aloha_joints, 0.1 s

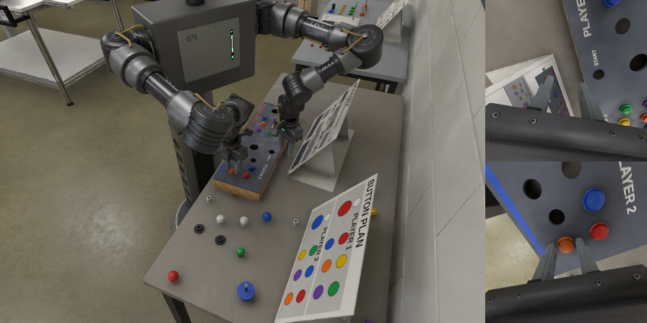R joints 81 -7 -120 121 -69 -22 105, 281 -28 76, 0 0 -100, 93 37 0, 32. L joints 91 20 -124 132 -63 -21 109, 342 180 117, 0 0 -100, -100 -3 0, 40. Torso joints 882. Base. Camera 975 -429 907, -60 38 -70, 55 83 -1
[1.596, 0.350, -2.172, 2.307, -1.097, -0.369, 1.894, 0.37, 1.413, -0.128, -2.088, 2.105, -1.211, -0.382, 1.826, 0.29, 0.882, 0.000, 0.000, 0.000]

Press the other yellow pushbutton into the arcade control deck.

[1.596, 0.350, -2.173, 2.307, -1.097, -0.369, 1.895, 0.37, 1.430, -0.120, -2.074, 2.132, -1.221, -0.372, 1.888, 0.37, 0.882, 0.000, 0.000, 0.000]
